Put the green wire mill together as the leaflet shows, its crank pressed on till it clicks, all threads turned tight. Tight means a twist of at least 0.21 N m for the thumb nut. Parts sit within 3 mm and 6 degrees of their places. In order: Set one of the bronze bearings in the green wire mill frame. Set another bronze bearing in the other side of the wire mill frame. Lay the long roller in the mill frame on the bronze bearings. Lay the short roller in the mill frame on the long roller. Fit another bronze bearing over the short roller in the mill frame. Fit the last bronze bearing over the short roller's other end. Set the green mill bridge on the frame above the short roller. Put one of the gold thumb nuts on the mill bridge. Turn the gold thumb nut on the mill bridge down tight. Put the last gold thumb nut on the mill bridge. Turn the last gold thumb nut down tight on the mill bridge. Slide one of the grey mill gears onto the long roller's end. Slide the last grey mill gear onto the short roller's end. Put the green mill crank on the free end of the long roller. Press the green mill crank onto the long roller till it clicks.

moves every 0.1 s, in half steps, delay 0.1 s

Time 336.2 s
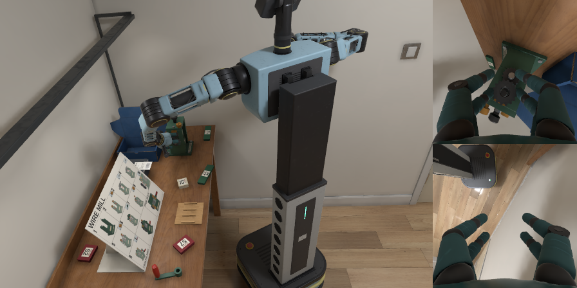C536 R574688627500600500456500590055t518465631i519536631m481535631r481464631e650637617 L423739584533565569409542504032t519524631i519476631m481475631r481526631e430646502

L507494504
L506494505
L503496505
L502496507
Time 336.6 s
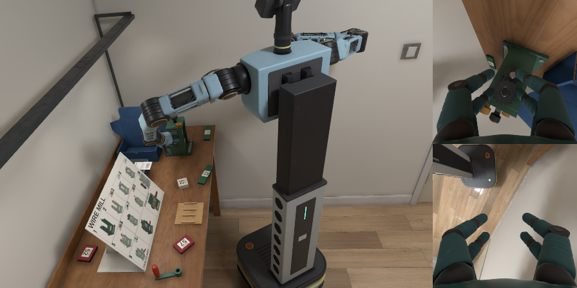C536 R574688627500600500456500590055t518465631i519536631m481535631r481464631e650637617 L423738585533565569409542504032t519524631i519476631m481475631r481526631e430645502

hold
L503496503
L504498501
L504498501
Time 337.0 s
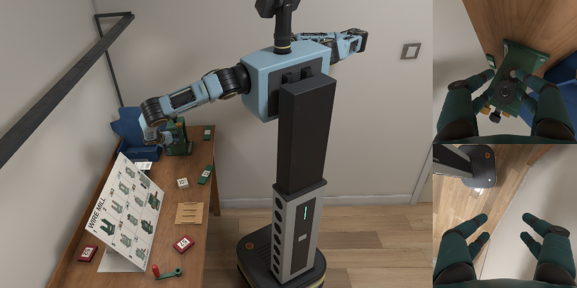C536 R574688627500600500456500590055t518465631i519536631m481535631r481464631e650637617 L423738586533565569409542504032t519524631i519476631m481475631r481526631e430646503

L503500500
L501500501
L499500501
L499498501
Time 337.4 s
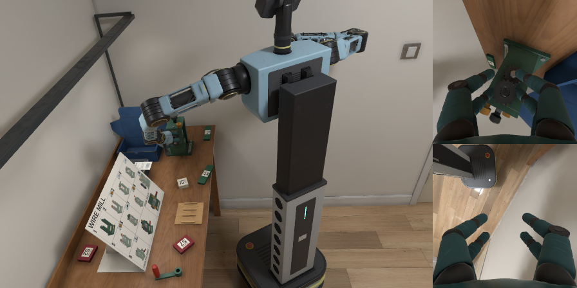C536 R574688627500600500456500590055t518465631i519536631m481535631r481464631e650637617 L424738587533565569409542504032t519524631i519476631m481475631r481526631e430646503

L500496503
L503496505
hold
L503498503
